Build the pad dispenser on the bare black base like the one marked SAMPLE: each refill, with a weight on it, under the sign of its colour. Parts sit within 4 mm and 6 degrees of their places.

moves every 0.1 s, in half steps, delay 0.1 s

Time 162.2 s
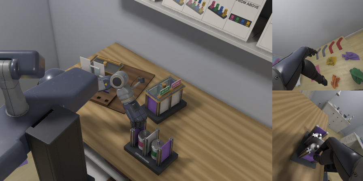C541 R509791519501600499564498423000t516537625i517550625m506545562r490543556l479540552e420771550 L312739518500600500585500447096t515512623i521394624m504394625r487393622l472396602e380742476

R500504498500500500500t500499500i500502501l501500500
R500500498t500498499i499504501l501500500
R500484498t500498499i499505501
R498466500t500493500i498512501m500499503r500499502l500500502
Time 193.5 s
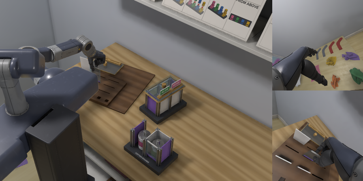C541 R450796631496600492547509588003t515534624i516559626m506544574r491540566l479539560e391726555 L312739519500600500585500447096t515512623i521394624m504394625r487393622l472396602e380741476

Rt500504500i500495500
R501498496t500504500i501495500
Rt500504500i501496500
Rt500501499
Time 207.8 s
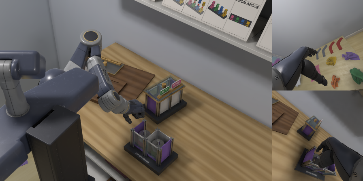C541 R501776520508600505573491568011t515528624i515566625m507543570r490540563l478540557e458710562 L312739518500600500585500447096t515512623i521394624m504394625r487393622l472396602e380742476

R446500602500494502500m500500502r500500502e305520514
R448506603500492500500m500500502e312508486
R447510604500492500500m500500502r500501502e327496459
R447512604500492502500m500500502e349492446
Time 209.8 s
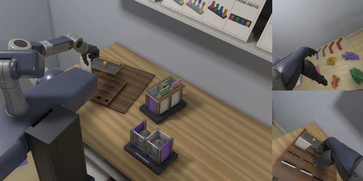C541 R444786633502600502550497587011t515528624i515566625m507543573r490540566l478540559e385714550 L312739519500600500585500447096t515512623i521394624m504394625r487393622l472396602e380742476

R468506562502498500500
R476506546502498500500
R483506527
R490506514e514506512
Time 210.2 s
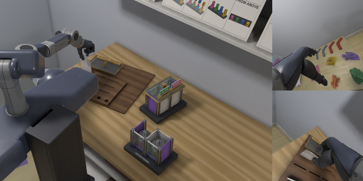C541 R436789649502600502548497588011t515528624i515566625m507543573r490540566l478540559e390723554 L312739519500600500585500447096t515512623i521394624m504394625r487393622l472396602e380742476

R495504505e510500509
R500498500e505502505
R501498496500498500500e503504505
Re504502501
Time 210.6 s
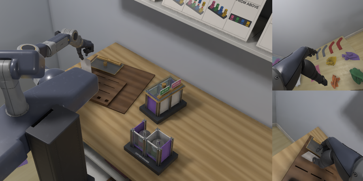C541 R435790650502600503548497588011t515528624i515566625m507543573r490540566l478540559e391724555 L312739519500600500585500447096t515512623i521394624m504394625r487393622l472396602e380742476

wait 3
R500496498
hold
hold
R501496496
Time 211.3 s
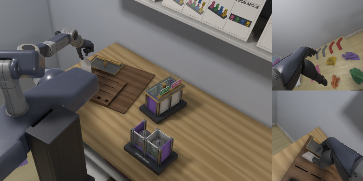C541 R435790650502600502547497588011t515528624i515566625m507543573r490540566l478540559e391723555 L312739519500600500585500447096t515512623i521394624m504394625r487393622l472396602e380742476

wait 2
R501506496t499505500i500496500
R501516494502500500500
R501524496i500495500
R501524496t500504500i500495500
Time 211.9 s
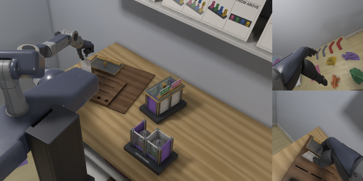C541 R435791650501600503547497588007t515532624i515563625m507543574r490540566l478540559e391724555 L312739519500600500585500447096t515512623i521394624m504394625r487393622l472396602e380742476

R503516497t500504500i500495500
R501506496t500504500i500495500
R501500496t500504500i501495500
Rt500504500i501495500
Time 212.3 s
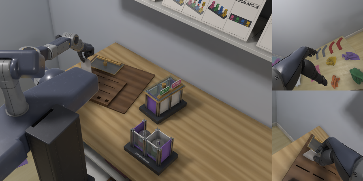C541 R435795650501600503547497588000t515536624i516558626m507543574r490540566l478540559e392727556 L312739519500600500585500447096t515512623i521394624m504394625r487393622l472396602e380742476

Rt500504500i501495500
Rt500505500i500496500
R500498498t500503499i500495498r500500499
Rt501507497i501491496m500501498r500500497l501500498
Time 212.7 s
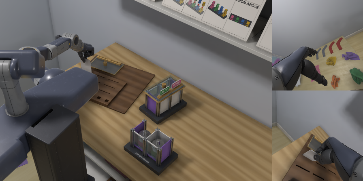C541 R435795650501600503547497588000t515539625i516554626m507543574r490540566l478540559e392727555 L312739519500600500585500447096t515512623i521394624m504394625r487393622l472396602e380742476

Rt501510496i502489496m500500497
Ri501491496m500500497r500500497l501501497
R501494496t501511496i502490496m500500497r500500497
R501480496m500500497r500500497l500500498
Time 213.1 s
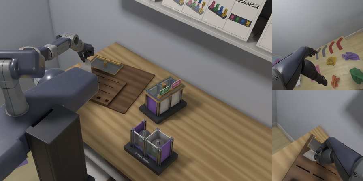C541 R435796650502600503547497588000t515539624i516553626m507543571r490540564l479540557e392727556 L312739519500600500585500447096t515512623i521394624m504394625r487393622l472396602e380742476

R501462496t501510497m500500497r500500497l500500498
R504438491500502500500
R509420482m500500497r500501497l500501498e493454496
R522418462500502500500e485444486
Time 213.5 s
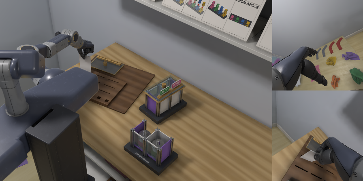C541 R435788650502600503548497588000t515540624i517553625m507543568r490540560l479540554e390723555 L312739519500600500585500447096t515512623i521394624m504394625r487393622l472396602e380742476

R536432439500504500500e479446478
R551452418499506498500m500501498r500501498l500501498e478448474
R560472406499506498500e483448475
R564486398499506498500e491454479
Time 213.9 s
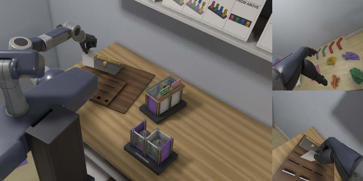C541 R443774638502600503550496586000t515540624i517553625m507544565r490541558l478541552e386711550 L312739518500600500585500447096t515512623i521394624m504394625r487393622l472396602e380742476

R565490396498508500500t502510497m500501498r499501499e495456480
R567490397499508498500e503458486
R566490399499508498500e502476492
R566488399499508498500e500498498
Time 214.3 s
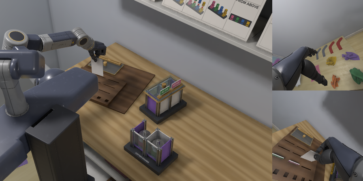C541 R457772616504600502555496584000t515540624i517553625m507545563r490542556l478542551e385700546 L312739519500600500585500447096t515512623i521394624m504394625r487393622l472396602e380742476

R566486399499508498500e499518506
R566484399499508498500e509514513
R568482399499508498500e518500517
R568482399498510500500e524514527
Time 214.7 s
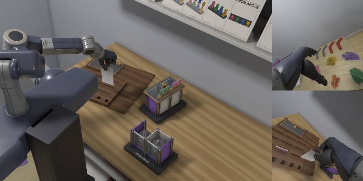C541 R471769595505600502560495580000t515540624i517553625m507545562r490542556l478542551e385700546 L312739519500600500585500447096t515512623i521394624m504394625r487393622l472396602e380742476

R566480399498510500500e534512531
R566482399499508498500e544518538
R566482401500508498500e559522543
R566482399499508498500e572534549
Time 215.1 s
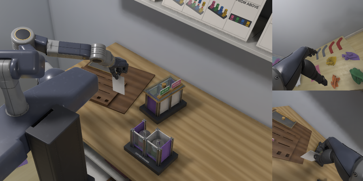C541 R484765576506600501565495576000t515540624i517553625m507545562r490542556l478542551e393702553 L312739519500600500585500447096t515512623i521394624m504394625r487393622l472396602e380742476

R566482399499508498500e590544551
R566482399498508500500e611550550
R566482399498508500500e627536537
R566486399500508500500e635510521
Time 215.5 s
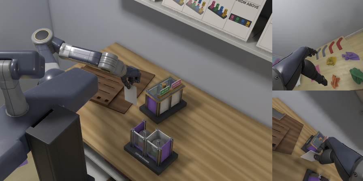C541 R500761552508600500570495572000t515540624i517553625m507545562r490542556l478542551e413711564 L312739519500600500585500447096t515512623i521394624m504394625r487393622l472396602e380742476

R564488400500508500500
R560490408500506498500
R551494418500504498500
R541498436498504500500
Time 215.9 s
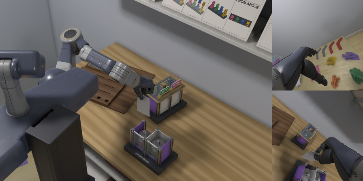C541 R514759532509600499573494568000t515540624i517553625m507545562r490542556l478542551e442710566 L312739518500600500585500447096t515512623i521394624m504394625r487393622l472396602e380742476

R530504454e553492484
R517510471e531496489
R505514487
R501510494
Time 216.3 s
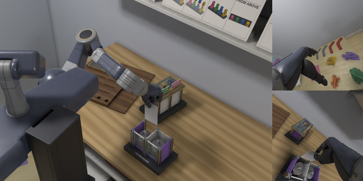C541 R521760521509600498574495567000t515540624i517553625m507545562r490542556l478542551e456709562 L312739519500600500585500447096t515512623i521394624m504394625r487393622l472396602e380742476

hold
hold
hold
hold
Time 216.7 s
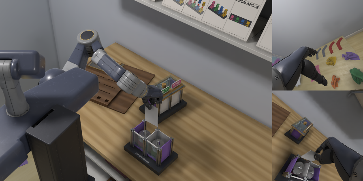C541 R521761521509600498574495567000t515540624i517553625m507545562r490542556l478542551e457710562 L312739519500600500585500447096t515512623i521394624m504394625r487393622l472396602e380742476

Rt503510497i501490497
R500500498
hold
R500500498
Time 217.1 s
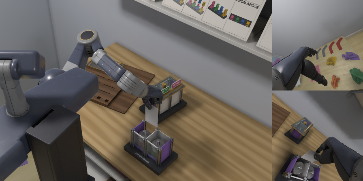C541 R521761521509600498574495567000t515540624i516553626m507545562r490542556l478542551e457710562 L312739519500600500585500447096t515512623i521394624m504394625r487393622l472396602e380742476

hold
hold
Rt503510496l501499501
hold
hold
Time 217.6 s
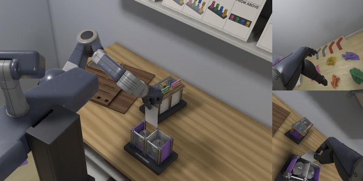C541 R521761521509600498574495567000t515540624i516553626m507545562r490542556l478542551e457710562 L312739519500600500585500447096t515512623i521394624m504394625r487393622l472396602e380742476

Rl501499501
hold
hold
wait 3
R499502496503498497500
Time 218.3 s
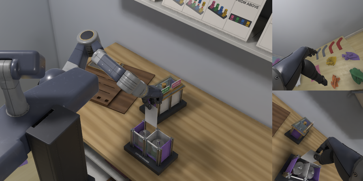C541 R521761521509600498574495567000t515540624i516553626m507545562r490543556l479540552e457710562 L312739519500600500585500447096t515512623i521394624m504394625r487393622l472396602e380742476

R499504496505496495500
R499504496505496495500
R499504498505496495500
R499506498
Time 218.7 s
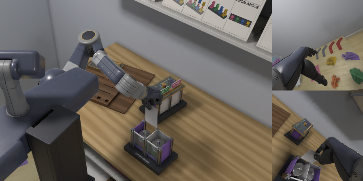C541 R521762521512599501572490568000t515540624i516553626m507545562r490543556l479540552e458710562 L312739519500600500585500447096t515512623i521394624m504394625r487393622l472396602e380742476

R499508498
R498508501
R495508503
R496508501
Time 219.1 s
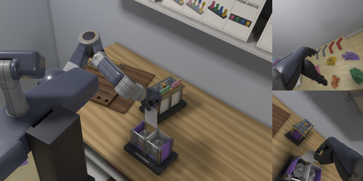C541 R521764522513599502572489569000t515540624i516553626m507545562r490543556l479540552e458710562 L312739519500600500585500447096t515512623i521394624m504394625r487393622l472396602e380742476

R499508498
R501506496
hold
hold
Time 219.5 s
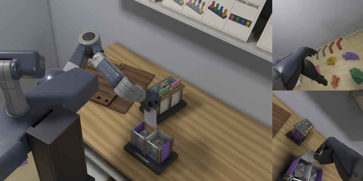C541 R520766522513599502572489569000t515540624i516553626m507545562r490543556l479540552e457711562 L312739519500600500585500447096t515512623i521394624m504394625r487393622l472396602e380742476

R500498498
hold
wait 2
R506510491505500505500
R512524486510500509500
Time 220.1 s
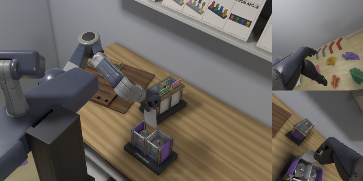C541 R520765522513599502572489569000t515540624i516553626m507545562r490543556l479540552e457712563 L312739519500600500585500447096t515512623i521394624m504394625r487393622l472396602e380742476

R512538486510500509500e541504483
R507548489506500508500e530512489
R503562495e520528495
R501572496e513538499
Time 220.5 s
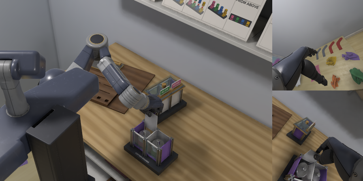C541 R522773521507599508572489568000t515540624i516553626m507545562r490543556l479540552e466713559 L312739518500600500585500447096t515512623i521394624m504394625r487393622l472396602e380742476

R499568498e508536500
R499556498e507532498
R500540498
R501526496
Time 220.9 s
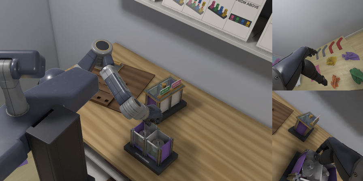C541 R522788521506599508572489568000t515540624i516553626m507545562r490543556l479540552e468720559 L312739519500600500585500447096t515512623i521394624m504394625r487393622l472396602e380741476

R501510496
hold
R500500498
hold
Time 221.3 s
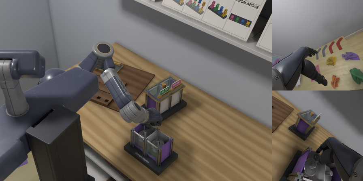C541 R522791520507599508572489568000t515540624i516553626m507545562r490543556l479540552e469723559 L312739519500600500585500447096t515512623i521394624m504394625r487393622l472396602e380742476

Rt502507498i501492498l500499501
Rt501503499i501497499l500500501
R500502498t500499500i500501500l500501500
Rt500498500i500502500l500501500
R500500498t500497500i499503500
R500484498t500496500i499504500
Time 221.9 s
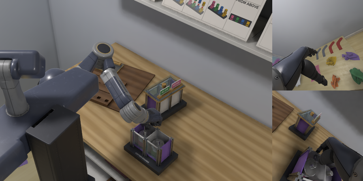C541 R522792521507599508573490568000t515538624i516555626m507545562r490543556l478541552e469723559 L312739519500600500585500447096t515512623i521394624m504394625r487393622l472396602e380742476

R500466498t500488500i499512499m500499505r500498503l501498503
R496452507t500483500i499518499m500499504r500498506l501499504e482466508
R488446524m500499507r500500505
R477450552501498502500i500508500m500500503r500500503l500500503
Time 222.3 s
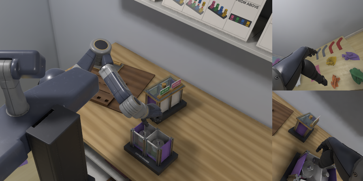C541 R521784522507599508573489568017t515525624i515569625m507544566r490541560l478539556e467719559 L312739518500600500585500447096t515512623i521394624m504394625r487393622l472396602e380742476

R466462578501496502500m499500506r500500502e399470535
R460474597500494502500m499500505r500500502e380470528
R456484602500494502500r500500502l501500502e373480520
R456490604501494504500m500500502r500500502e378484509
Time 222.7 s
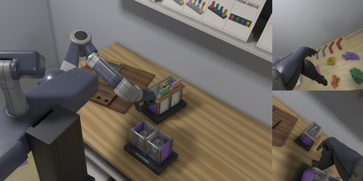C541 R513777541505600509570490570024t515520624i515574625m506544573r490541563l478539558e447712565 L312739519500600500585500447096t515512623i521394624m504394625r487393622l472396602e380742476

R456496604501492504500e389490499
R458502605501492502500r500500501e397498493
R458506605500492502500r500499501e406496487
R458508605499492504500e421498485
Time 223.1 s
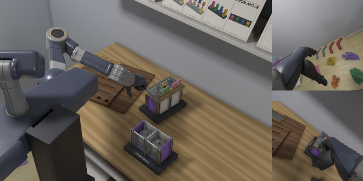C541 R503776564502600509567492574024t515520624i515574625m506544574r490541565l479539559e422710566 L312739519500600500585500447096t515512623i521394624m504394625r487393622l472396602e380742476

R457510607501492504500e438502485
R458512605501492504500e452504486
R458514605501492504500e462506488
R458514603501492502500e471510491
